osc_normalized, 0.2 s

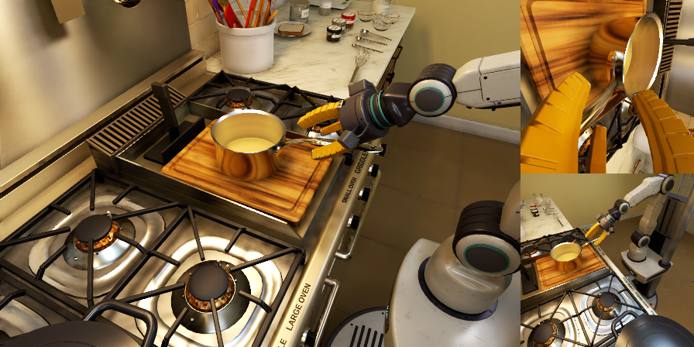R 414 -38 137, 76 -8 -65, 65 19 74, 55. Camera 252 526 554, 34 -66 -67, -90 -45 -1

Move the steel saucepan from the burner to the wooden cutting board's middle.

[-0.008, 0.031, 0.198, -0.001, -0.002, 0.025, -0.82]
